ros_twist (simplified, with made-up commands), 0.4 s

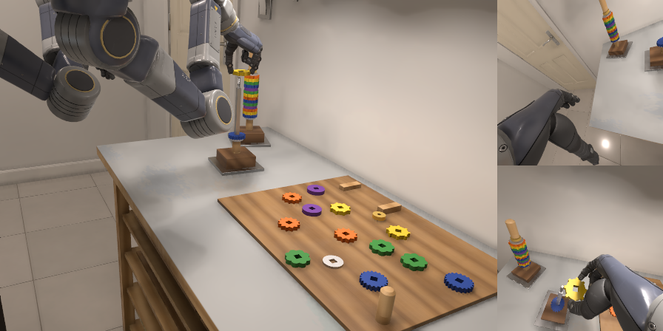R 616 -225 291, 28 21 -94, 60 -80 0, 28, tips 16 15 125, 15 73 125, 6 44 63, -10 42 57, -22 41 52. L 489 163 239, 0 0 -100, -100 0 0, 96, tips 15 12 123, 21 -106 124, 4 -106 125, -13 -107 122, -28 -104 102. Base. Camera -504 -727 501, 86 36 -37, 40 -91 5

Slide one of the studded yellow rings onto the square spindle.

right_twist: {linear: {x: 0.055, y: 0.041, z: -0.004}, angular: {x: 0.00, y: 0.00, z: -0.12}}
right_gripper: {position: 0.013}
right_thumb: {thumb_x: 0.000, thumb_y: 0.000, thumb_z: 0.000}
right_index: {index_x: 0.000, index_y: 0.000, index_z: 0.000}
right_middle: {middle_x: 0.000, middle_y: 0.000, middle_z: 0.000}
right_ring: {ring_x: 0.000, ring_y: 0.000, ring_z: 0.000}
right_little: {little_x: 0.000, little_y: 0.000, little_z: 0.000}
left_twist: {linear: {x: 0.000, y: 0.000, z: 0.000}, angular: {x: 0.00, y: 0.00, z: 0.00}}
left_gripper: {position: 0.096}
left_thumb: {thumb_x: 0.000, thumb_y: 0.000, thumb_z: 0.000}
left_index: {index_x: 0.000, index_y: 0.000, index_z: 0.000}
left_middle: {middle_x: 0.000, middle_y: 0.000, middle_z: 0.000}
left_ring: {ring_x: 0.000, ring_y: 0.000, ring_z: 0.000}
left_little: {little_x: 0.000, little_y: 0.000, little_z: 0.000}
cmd_vel: {linear: {x: 0.000, y: 0.000}, angular: {z: 0.000}}
